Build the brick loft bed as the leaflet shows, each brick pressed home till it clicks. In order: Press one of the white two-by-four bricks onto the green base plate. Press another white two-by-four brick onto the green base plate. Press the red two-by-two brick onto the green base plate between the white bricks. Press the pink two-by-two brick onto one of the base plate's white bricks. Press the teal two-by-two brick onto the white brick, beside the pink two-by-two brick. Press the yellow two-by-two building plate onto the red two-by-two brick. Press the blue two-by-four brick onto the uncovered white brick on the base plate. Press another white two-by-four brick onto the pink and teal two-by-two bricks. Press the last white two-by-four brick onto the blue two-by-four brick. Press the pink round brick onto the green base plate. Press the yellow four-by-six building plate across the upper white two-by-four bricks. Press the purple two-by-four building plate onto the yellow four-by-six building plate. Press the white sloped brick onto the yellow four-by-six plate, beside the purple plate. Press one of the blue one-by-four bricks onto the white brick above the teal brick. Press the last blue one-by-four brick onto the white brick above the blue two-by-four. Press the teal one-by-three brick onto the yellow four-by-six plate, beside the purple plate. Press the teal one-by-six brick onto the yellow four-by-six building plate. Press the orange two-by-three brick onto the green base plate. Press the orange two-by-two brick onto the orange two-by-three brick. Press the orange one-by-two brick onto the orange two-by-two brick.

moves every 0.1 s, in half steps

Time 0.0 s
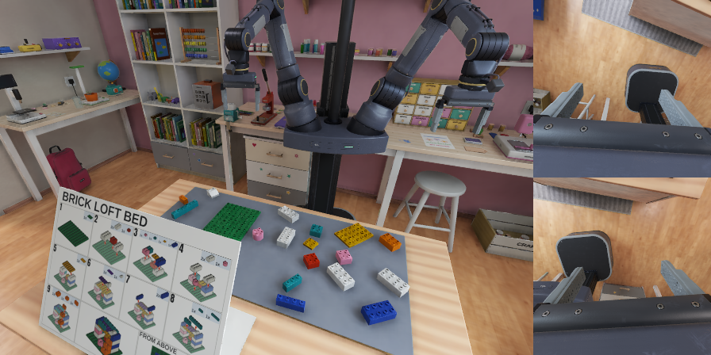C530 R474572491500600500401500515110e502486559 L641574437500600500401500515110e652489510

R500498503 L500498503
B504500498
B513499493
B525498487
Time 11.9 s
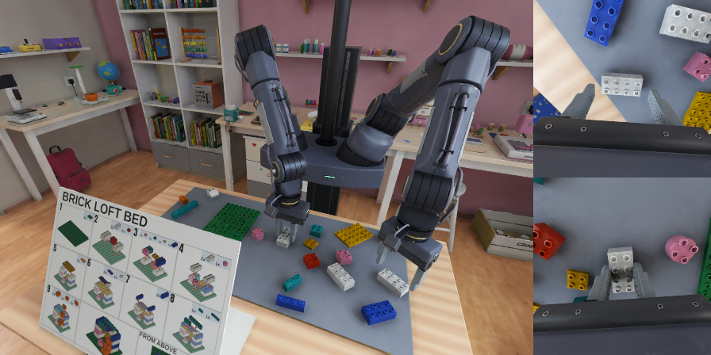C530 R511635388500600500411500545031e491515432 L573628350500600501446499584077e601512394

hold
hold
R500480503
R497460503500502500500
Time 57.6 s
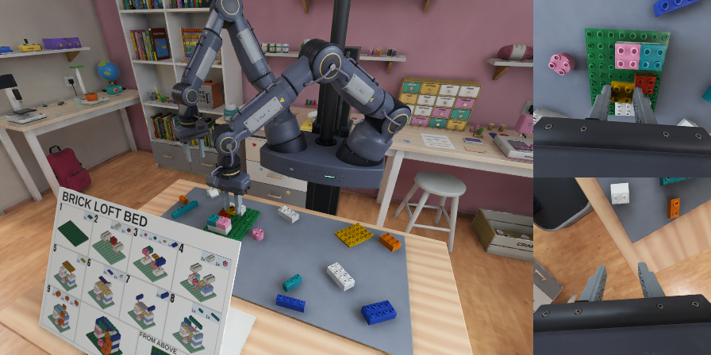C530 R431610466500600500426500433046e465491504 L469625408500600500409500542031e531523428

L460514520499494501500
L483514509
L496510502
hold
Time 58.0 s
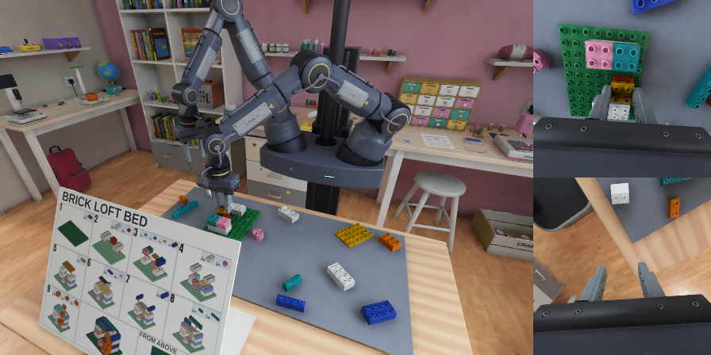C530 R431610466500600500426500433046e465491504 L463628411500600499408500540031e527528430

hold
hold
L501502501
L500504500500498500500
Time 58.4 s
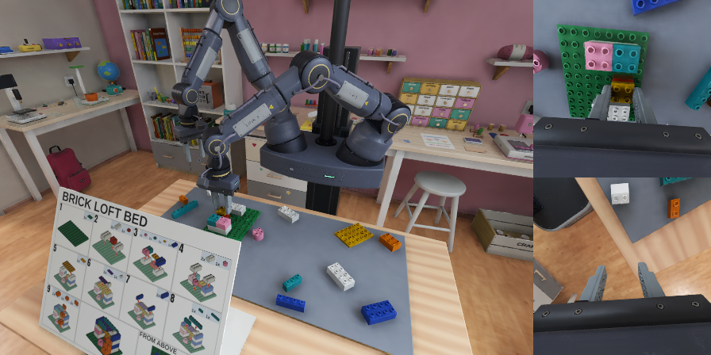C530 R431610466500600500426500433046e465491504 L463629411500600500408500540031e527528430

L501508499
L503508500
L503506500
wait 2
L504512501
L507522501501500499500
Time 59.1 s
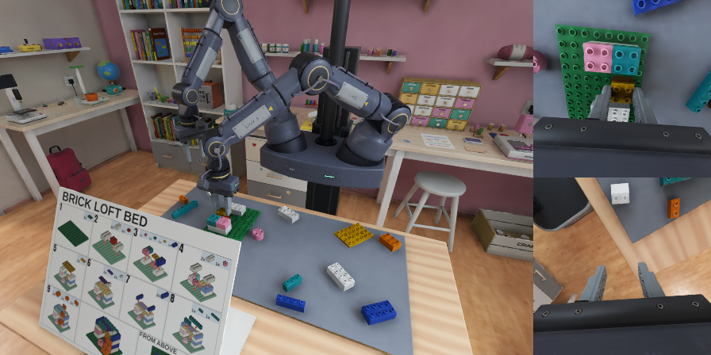C530 R431610466500600500426500433046e465491504 L463630410500600500408500539031e527529430

L509528503
L511534502501500496500
hold
L511532502
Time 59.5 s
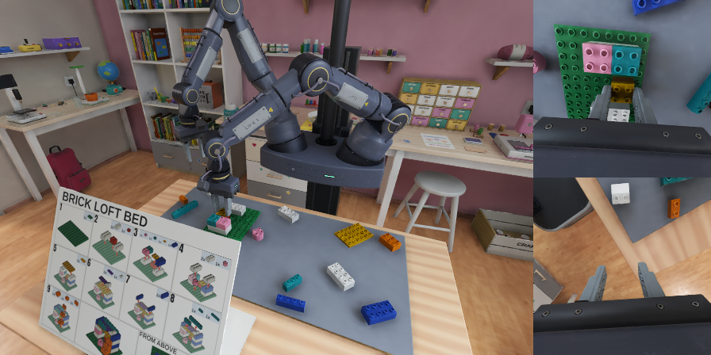C530 R432610466500600500426500433046e465491504 L463630410500600500408500539031e526530429

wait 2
L507516501501500499500
L504504501500500500511
L503500500
hold
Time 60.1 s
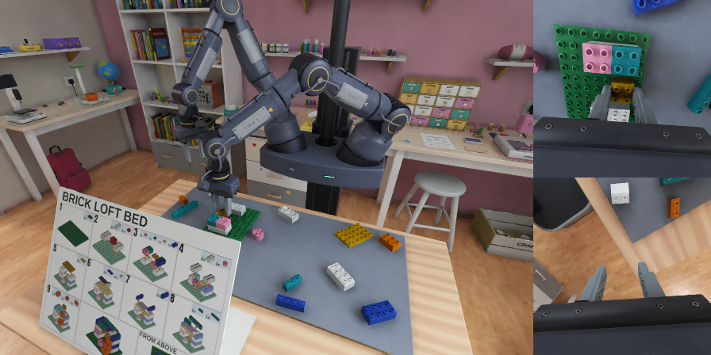C530 R431610466500600500426500433046e465492504 L463630410500600500408500539033e526530430

hold
hold
hold
L501480501
L507464498500502500503
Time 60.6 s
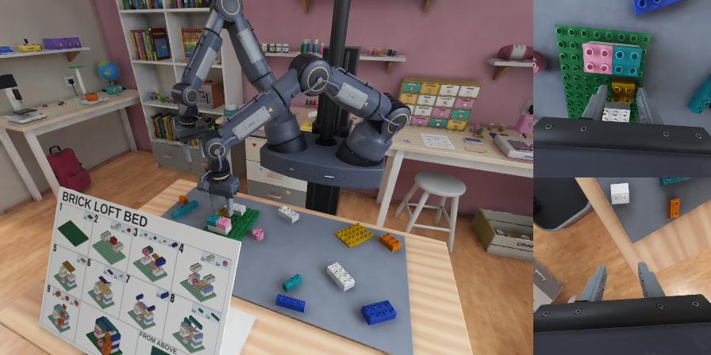C530 R431610466500600500426500433046e465491504 L463629410500600500408500539042e527529430

L533462476501510501500
L563470450500518500500
L588476426500522500500
L598486422500526500500
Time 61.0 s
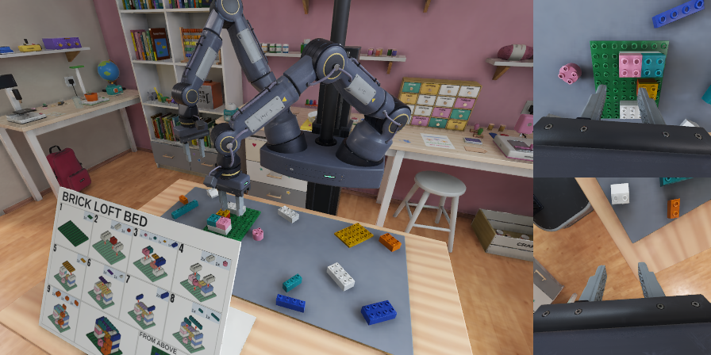C530 R431610466500600500426500433046e465491504 L474623401500600500413500550045e535520423

L602496420500528500500
L603502419500528500500
L605504414500528500500
L602504417500528500500
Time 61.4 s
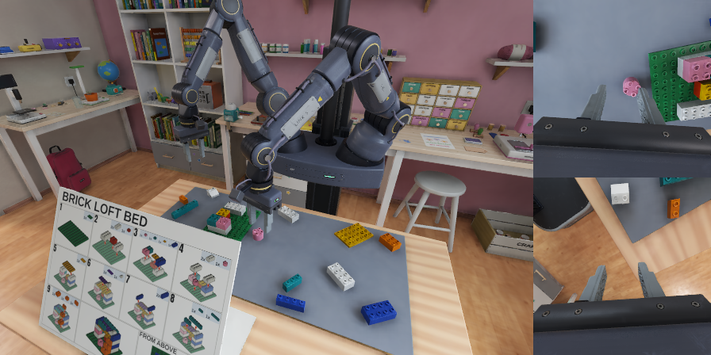C530 R431610466500600500426500433046e465491504 L495623383499600500425499566045e550515411

L603504416499528499500
L602504417499528499500
L603504416500528500500
L605504417500528500500
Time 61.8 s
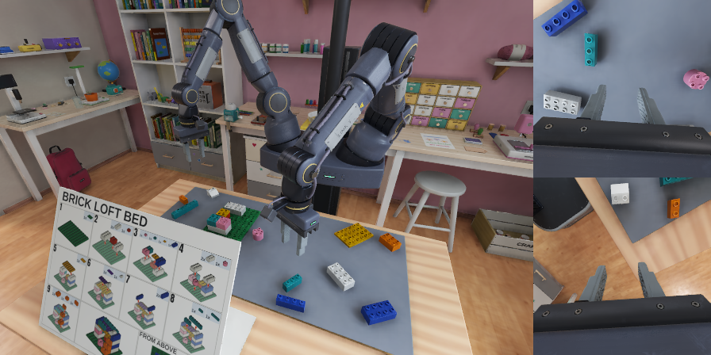C530 R431610466500600500426500433046e465491504 L517624365500600500440500580045e565514400

L605504417500528500500
L602504417500528500500
L602506417499530499500
L602504417499530499500
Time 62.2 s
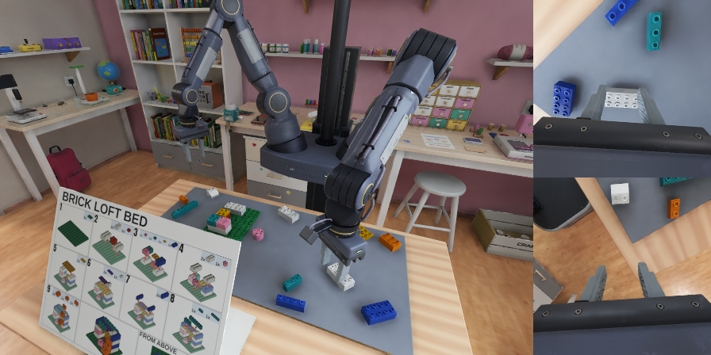C530 R431610466500600500426500433046e465491504 L535625349500600501456499590045e580517392

L601504419500528500500
L591506426500524500500
L563514450499516501500
L533518476499510501500
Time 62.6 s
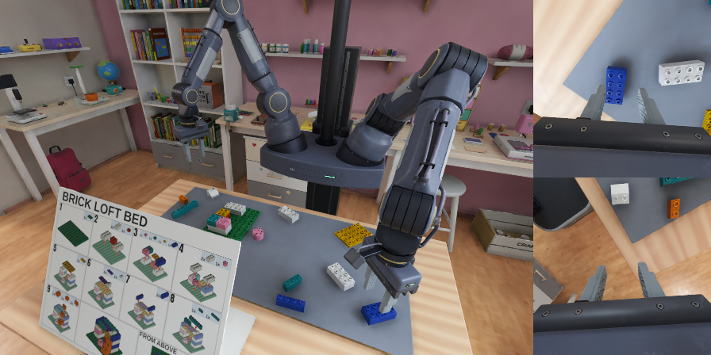C530 R431610466500600500426500433046e465491504 L556627332500600500475499597045e591523386

L514512491
hold
hold
hold
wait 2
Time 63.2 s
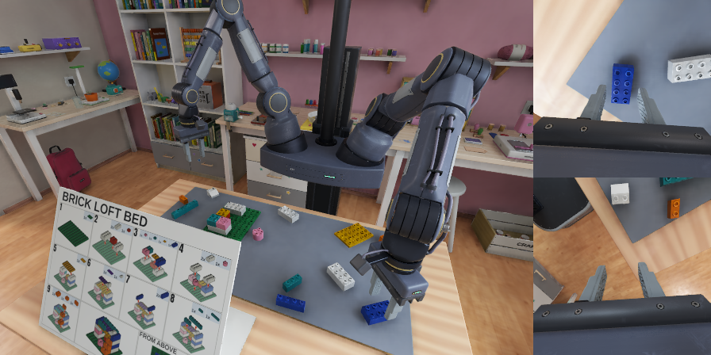C530 R431610466500600500426500433046e465491504 L558628331500600500477500597045e591524385

hold
L499498501
hold
hold
hold
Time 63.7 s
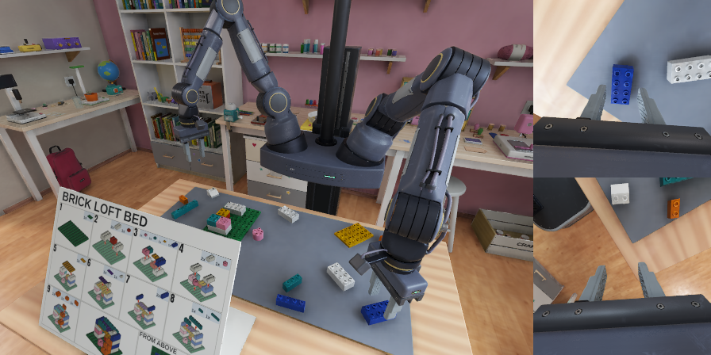C530 R431610466500600500426500433046e465491504 L557628331500600500477500597045e591524385

L501514501
L501528501
L503532500
L503528500
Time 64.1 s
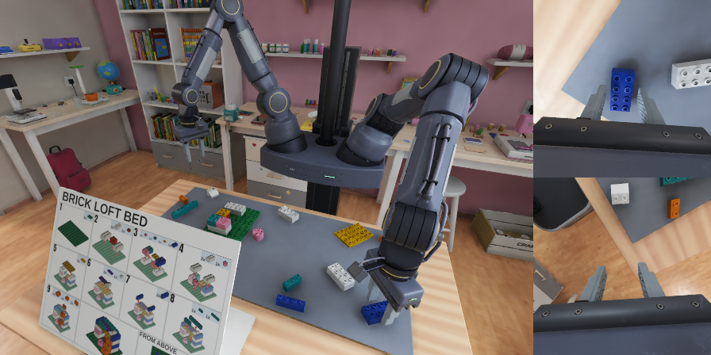C530 R431610466500600500426500433046e465491504 L557634331500600500477500597045e590527384

L501518501
hold
hold
L501498501499500499460
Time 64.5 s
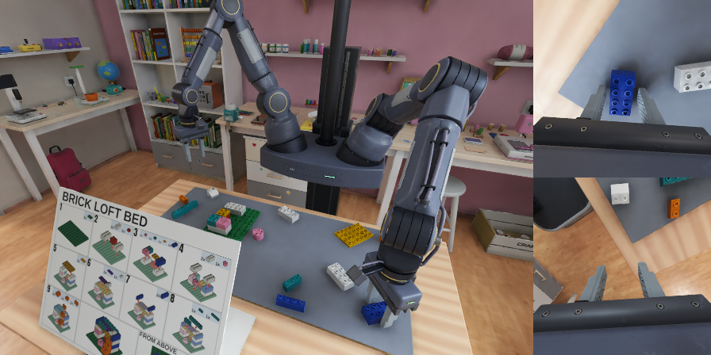C530 R431610466500600500426500433046e465491504 L557635331500600500477500597045e590529383

L501498501499500499460
L501498501500500500460
L503498500500500500460
L503500500500500500469
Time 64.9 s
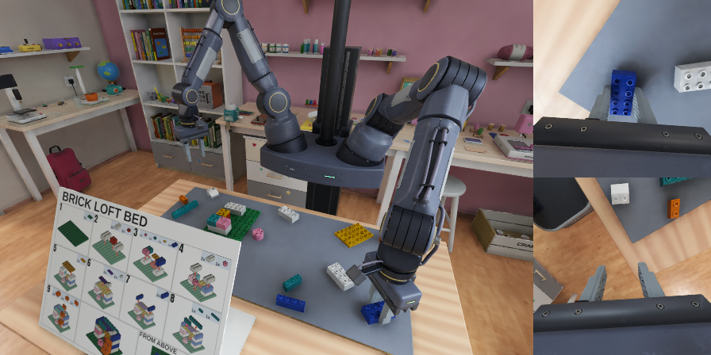C530 R431610466500600500426500433046e465491504 L557635331500600500476500597031e590528383

L501500501
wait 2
L501478501
L497456506
L481450523500504500500
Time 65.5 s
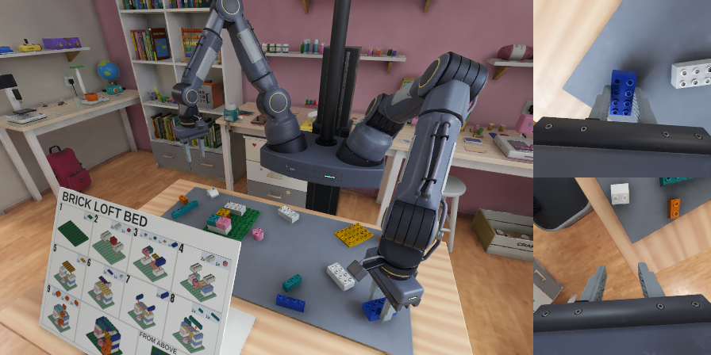C530 R431610466500600500426500433046e465491504 L557631331500600500476500597031e590526385

L458460545500510500500
L434474570500514500500
L417488586501518501500
L413496593501520501500
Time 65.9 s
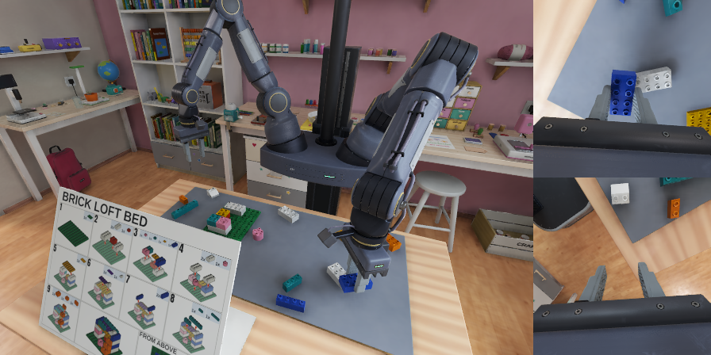C530 R431610466500600500426500433046e465491504 L544625344500600500486500599031e585518390

L410496596500520500500
L408494598500520500500
L411496592500520500500e451492523
L410498596501520501500
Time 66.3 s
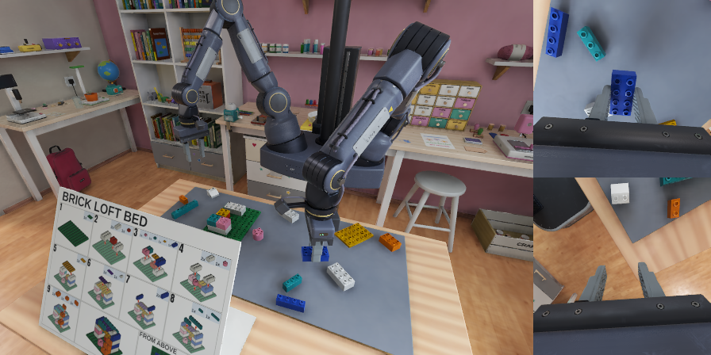C530 R431610466500600500426500433046e465491504 L524625365500600500501500600031e574514396

L411496595501518501500
L410494596500518500500
L411496595500520500500
L411496592500520500500
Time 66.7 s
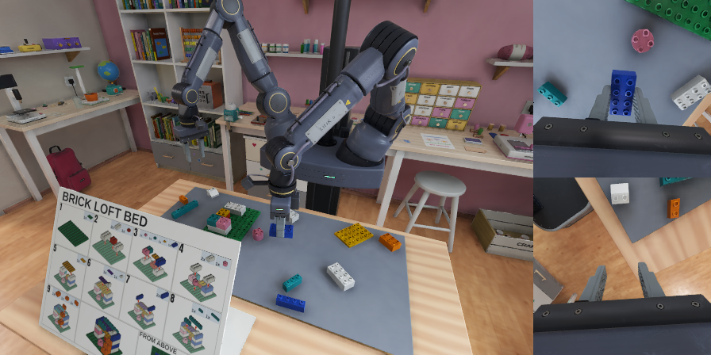C530 R431610466500600500426500433046e465492504 L505624385500600500515500599031e561514403

L411496595501520501500
L411496595501520501500
L411496595500520500500
L412496591499518501500
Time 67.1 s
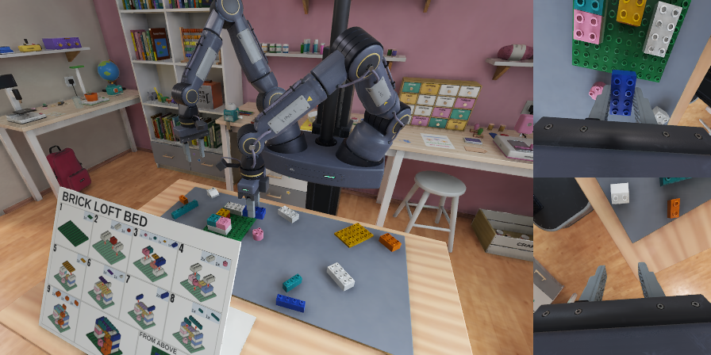C530 R431610466500600500426500433046e465492504 L488624403500600500528500596031e547517411

L418498588500518503500
L439506569501514501500
L462514541500508500500
L485516516
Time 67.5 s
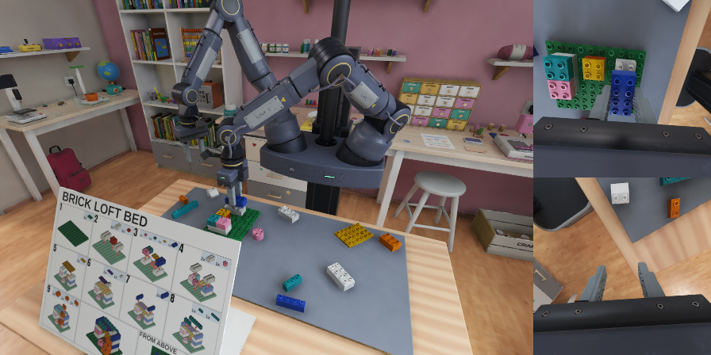C530 R431610466500600500426500433046e465491504 L472625419501600500539500592031e537523419

L497510506
L503504500
hold
hold
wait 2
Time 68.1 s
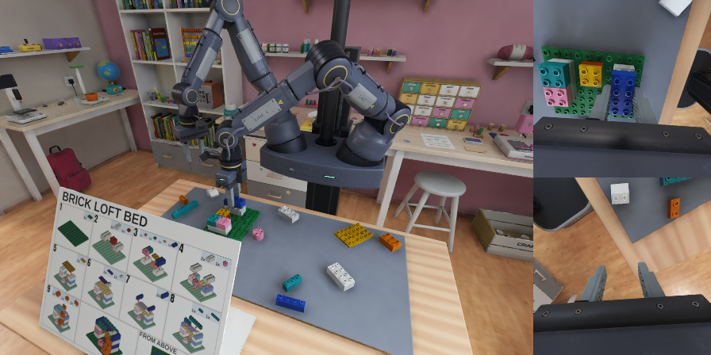C530 R431610466500600500426500433046e465491504 L471627420500600500539500592031e536524419

hold
L503498500
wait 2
L501502501500502500500
L501506501
L501508501
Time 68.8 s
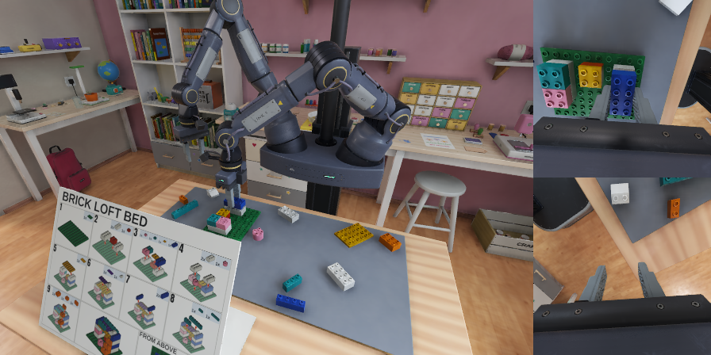C530 R431610466500600500426500433046e465491504 L471627420500600500540500592031e535524419

L501508501
L501506501
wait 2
L506512503
L509522503501500499500
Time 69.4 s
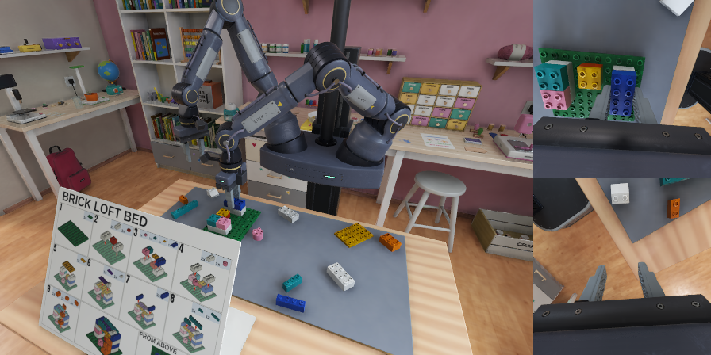C530 R431610466500600500426500433046e465491504 L471628420500600500540500592031e535525419

L511532502
L513540504501500496500
L513536504
hold
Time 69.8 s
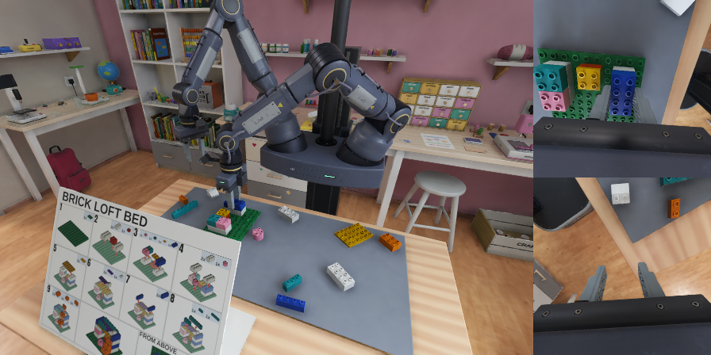C530 R432610466500600500426500433046e465491504 L471629420500600500540500592031e535525419

hold
R501498499
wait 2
L509518503500500497500
L504504501500500500512
L504500501
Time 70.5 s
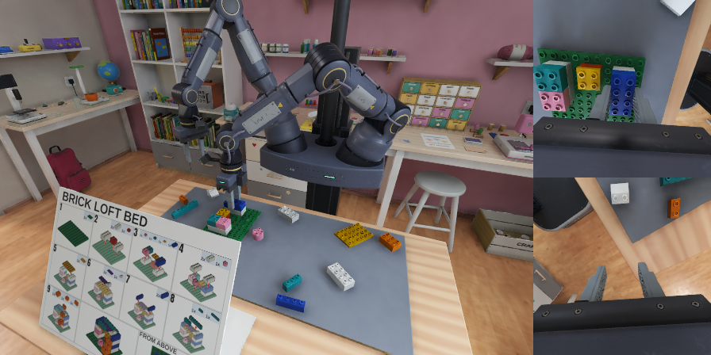C530 R431610466500600500426500433046e465492504 L471629420500600500540500592031e535525419

hold
hold
L501498501
hold
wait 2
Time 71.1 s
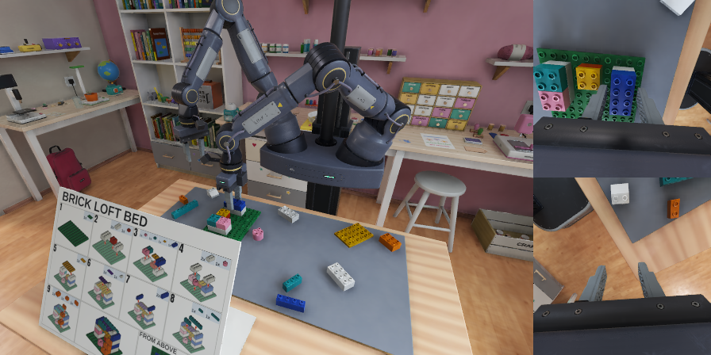C530 R431610466500600500426500433046e465491504 L471629420500600500540500592043e535525419

L503478500
R506500500 L507456496500500500535
R520502491 L526452478500492500500
R537506478 L552466456500482500500
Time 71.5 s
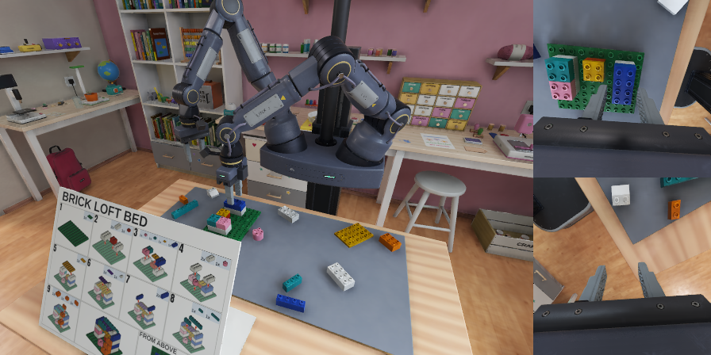C530 R432610466500600500426500433046e465491504 L472623419500600500539500592043e538520419

R567510458499500501500 L578482431500474500500
R592516446 L595498416500468500500
R603518440 L599506412500466500500
R608518437 L603508407500464500500
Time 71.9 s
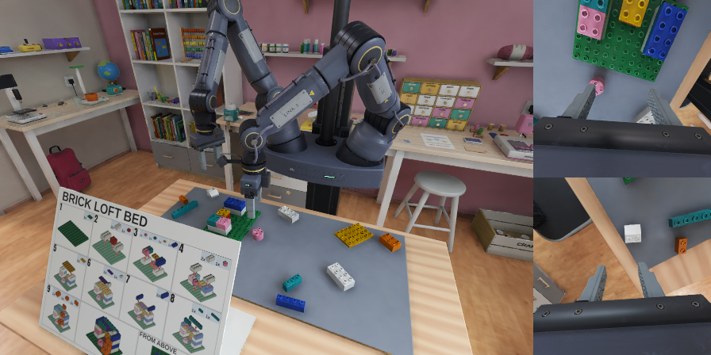C530 R450614455500600500426500432046e464492499 L491621401500600500516500599078e552513411

R608518437 L602510409500464500500
R610520435499502499500e475520430 L603510410500464500500
R608518437 L600508413500466500500
R607518438 L602508409499466499500
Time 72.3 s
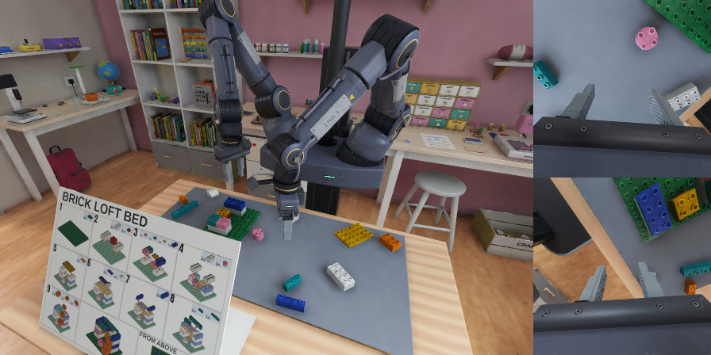C530 R472618441500600500426500433046e460495485 L512623382499600500490500600078e565511404

R610520435 L606508407499464499500
R607520436 L600508410500464500500
R608518437 L598508413500466500500
R604518438 L589510422500470500500
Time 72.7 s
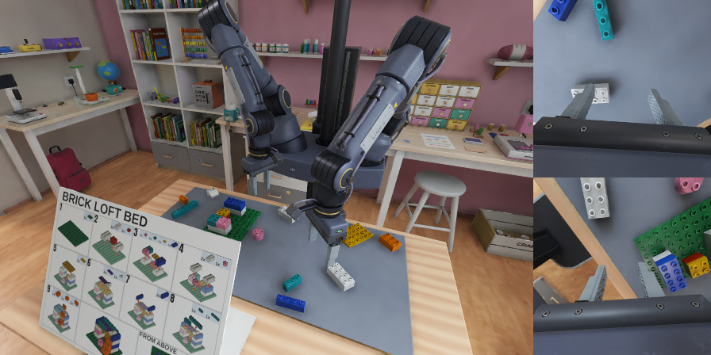C530 R492622428500600500426500433046e465500462 L531625364500600500467500595078e577512397

R603518440 L565514445500478500500
R592518446 L533518471499488499500
R565520462 L512512490
R535522480 L504504498
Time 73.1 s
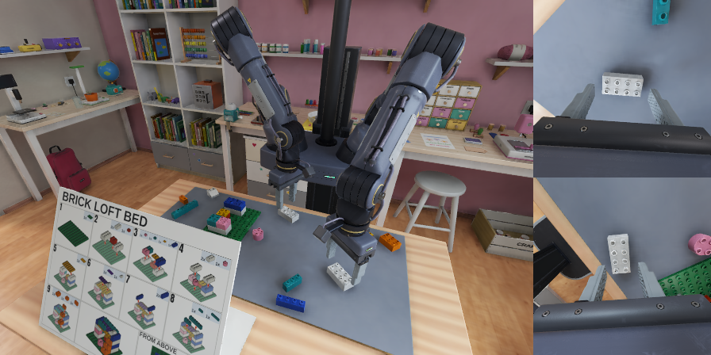C530 R514626415499600500426500433046e476506445 L543628354500600500454500589078e581514394

R513514495
R503504500
hold
hold
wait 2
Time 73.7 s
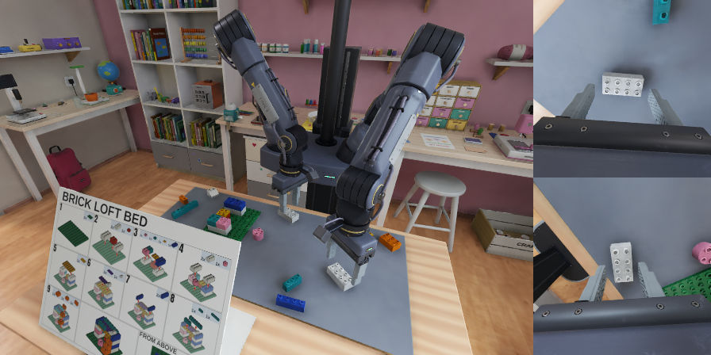C530 R515628414500600499426500433046e477507443 L543628354500600500455500589078e581514394

L499500501
hold
hold
hold
R501514501
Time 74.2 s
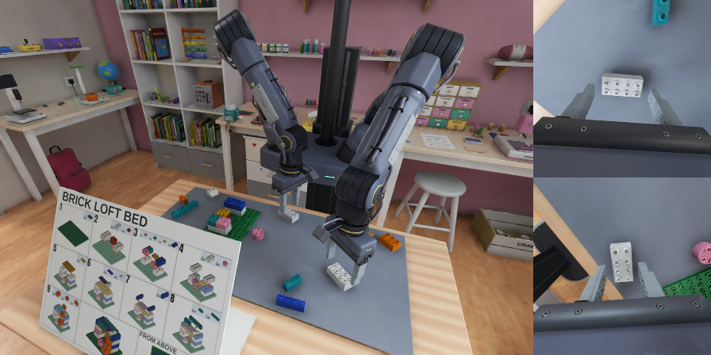C530 R515628414500600499426500433046e477507443 L542628354500600500455500589078e581514394

R501528501
R500534500
R500530500
R501518501
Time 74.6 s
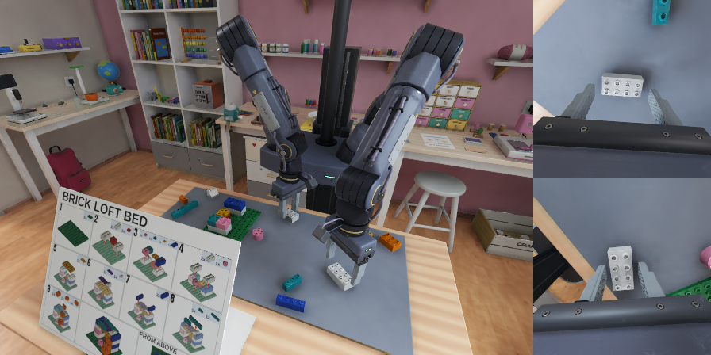C530 R515635414500600500426500433046e479511439 L542628354500600500455500589078e581514394

hold
hold
R501498501500500500460
R501498501500500500460
R500500500500500500460
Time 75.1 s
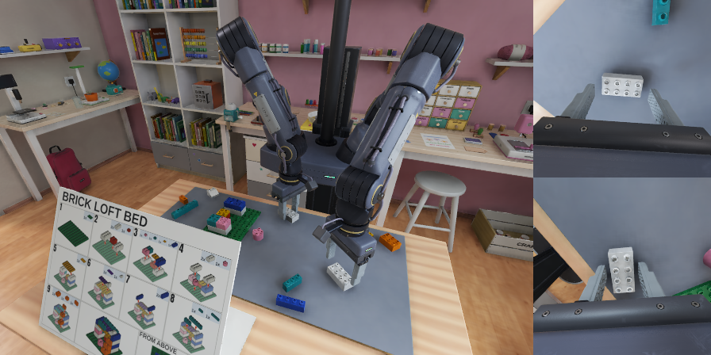C530 R515635414500600500426500433046e479511438 L542628354500600500455500589078e581514394

hold
R501500501500500500469
hold
hold
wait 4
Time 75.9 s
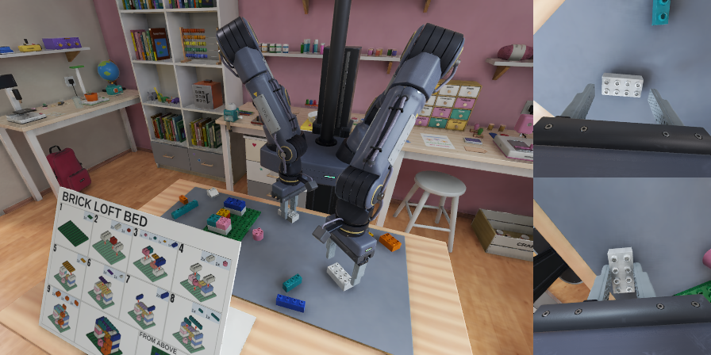C530 R515635414500600500426500433031e479511438 L542628354500600500455500589078e581514394

R501480501
R499462501
R486452498500496500500 L500498503
R471452492500492500500e456486538
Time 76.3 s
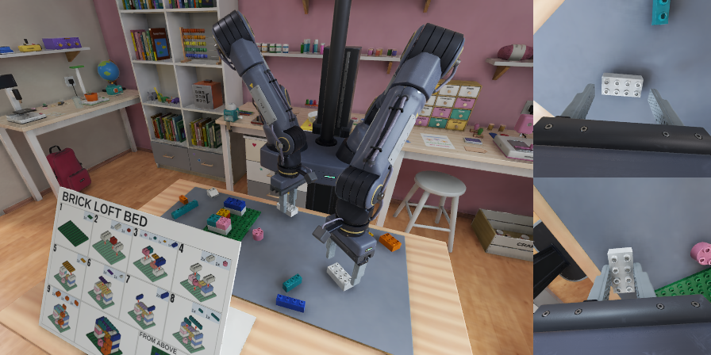C530 R513628414500600499427500431031e476508443 L542628354500600500455500589078e581514394

R443462482500486500500
R417474474500482500500
R397480469500478500500
R387480466500474500500
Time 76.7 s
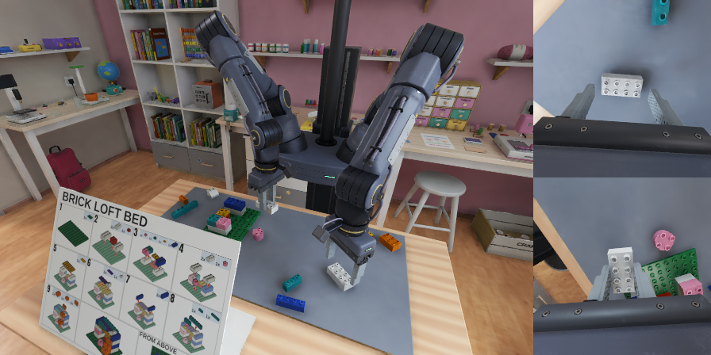C530 R495622408501600500437500422031e464508452 L542628354500600500455500589078e581514394

R383482464500472500500
R384484466499474501500
R389486467499474501500
R394490470500476503500
